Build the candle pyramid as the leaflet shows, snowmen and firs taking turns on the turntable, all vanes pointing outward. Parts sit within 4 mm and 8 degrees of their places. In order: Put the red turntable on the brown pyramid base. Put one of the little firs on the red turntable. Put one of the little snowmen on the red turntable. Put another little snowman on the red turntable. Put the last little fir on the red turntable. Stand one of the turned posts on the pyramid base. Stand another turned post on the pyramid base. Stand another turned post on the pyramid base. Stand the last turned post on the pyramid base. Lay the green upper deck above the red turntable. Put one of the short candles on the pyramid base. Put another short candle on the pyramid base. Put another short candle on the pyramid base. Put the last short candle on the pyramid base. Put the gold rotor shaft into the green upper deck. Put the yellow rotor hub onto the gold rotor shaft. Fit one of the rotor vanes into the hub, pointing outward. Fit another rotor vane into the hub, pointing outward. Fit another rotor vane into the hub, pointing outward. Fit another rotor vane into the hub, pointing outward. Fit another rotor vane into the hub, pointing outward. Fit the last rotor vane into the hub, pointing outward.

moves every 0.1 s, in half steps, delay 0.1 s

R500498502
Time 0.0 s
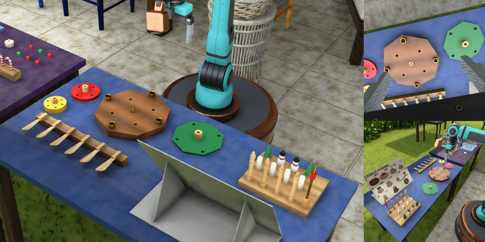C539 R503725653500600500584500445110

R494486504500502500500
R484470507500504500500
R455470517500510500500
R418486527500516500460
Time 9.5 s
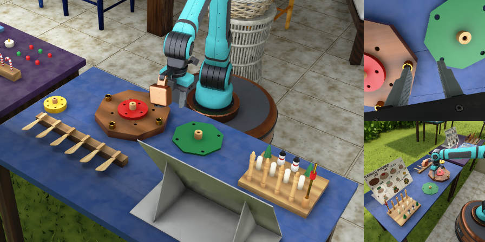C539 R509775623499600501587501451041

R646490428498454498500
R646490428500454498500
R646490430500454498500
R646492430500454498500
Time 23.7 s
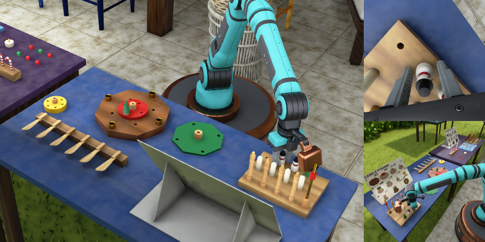C539 R596799579500600500590500543032

hold
R500494502
R500476502
R496454504
R477430515
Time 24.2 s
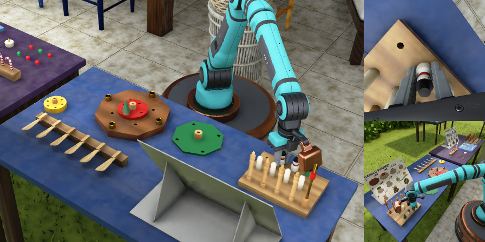C539 R596798579500600500590500543023

R452420527
R417424545
R388438560
R370456571
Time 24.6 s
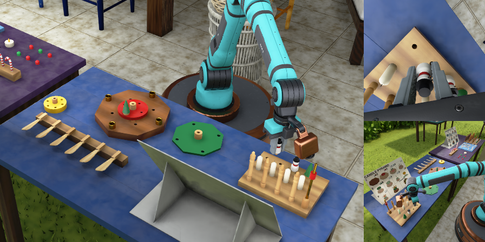C539 R589787582500600500590500543023

R362468574
R359478576
R357482576
R357486578
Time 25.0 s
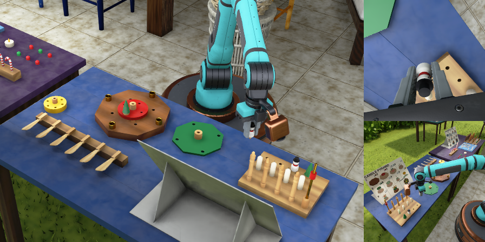C539 R566781594501600500590499543023

R357486578
R357488578
R357488576
R357488576
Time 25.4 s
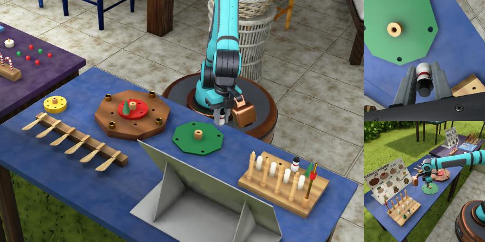C539 R542779607501600500590499543023

R357488576
R357488576
R355488576
R355488576
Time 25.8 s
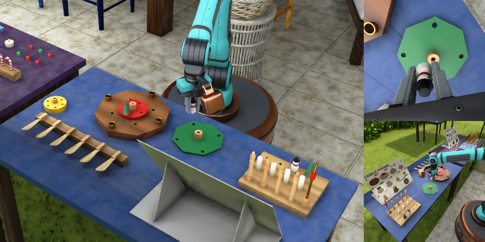C539 R518777619501600500590499543023

R355488576
R355490576
R355494576
R356506572
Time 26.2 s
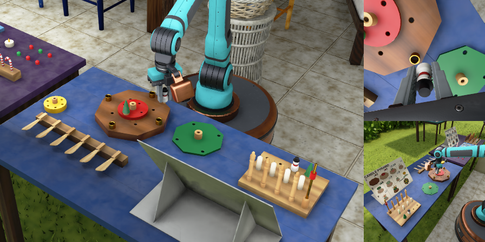C539 R494775632501600499590499543023

R360520568
R372542559
R391560548
R424564532
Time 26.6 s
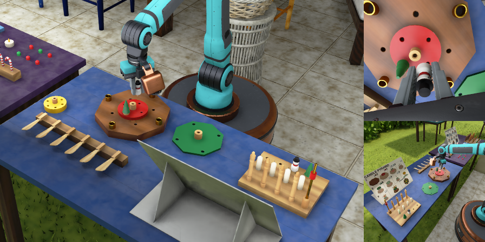C539 R470778643501600499590499543023

R455556517
R482534507
R494516504
hold
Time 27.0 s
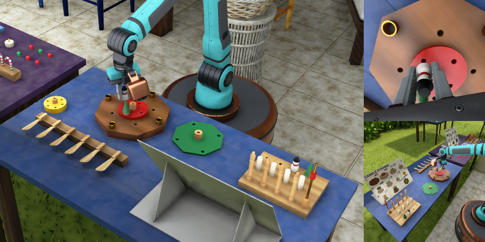C539 R460788647500600500590500543023

hold
R502498500
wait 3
R504498500
hold
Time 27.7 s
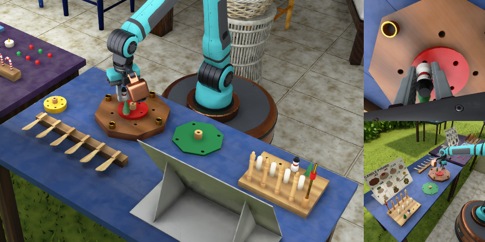C539 R459789647500600500590500543023

hold
hold
hold
R500504500
R500512500
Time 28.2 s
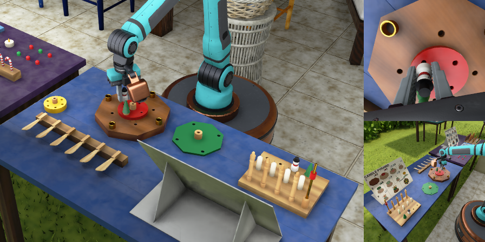C539 R460789647500600500590500543023

R500518500
R502518502
R502516502500502500500
R502514502500504500500
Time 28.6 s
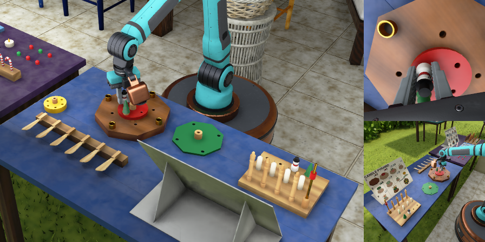C539 R460792647500600500590500543023

R502510502
hold
hold
hold
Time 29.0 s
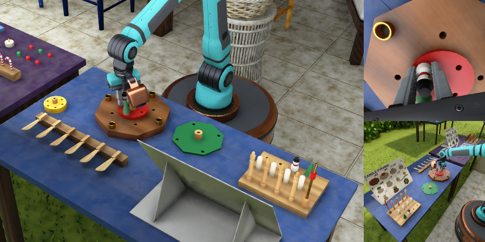C539 R460794647500600500591500541023

hold
R502498502500500500512
hold
hold
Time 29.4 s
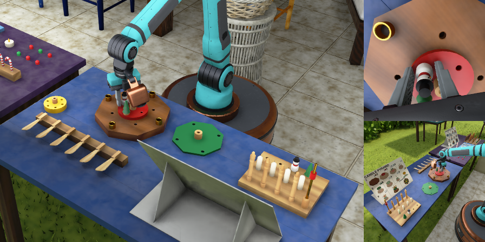C539 R460794647500600500591500541035

hold
R500494500
R502472496
R507444490
R524410467500496500500
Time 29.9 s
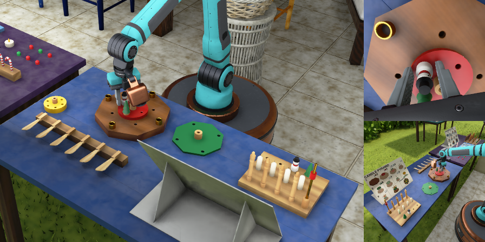C539 R460792647500600500591499541035

R547392445500494500504
R582400427500492500500
R613422420500492500500
R637448424500492500500
